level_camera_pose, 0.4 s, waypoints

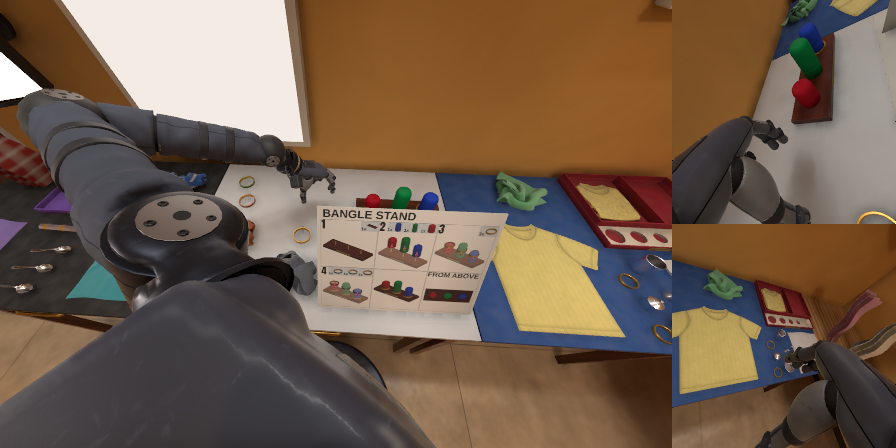R 565 252 5, 0 100 0, 71 0 71, 96, tips 15 -12 123, 21 106 124, 4 106 125, -13 107 122, -28 104 102. L -58 530 487, 1 100 1, -86 1 -50, 81, tips 15 1 124, 24 -95 125, 6 -95 125, -10 -40 66, -22 -39 60. Base. Head 45 55. Camera 1433, 0 82 57, 100 0 0
R641563251500600500571500571096t500500500i500500500m500500500r500500500l500500500 L486632372501600501414501450081t500500500i500500500m500500500r500500500l500500500 B500500500 E500500

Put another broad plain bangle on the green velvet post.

L474640362501600500412500452081r500500499 E499500
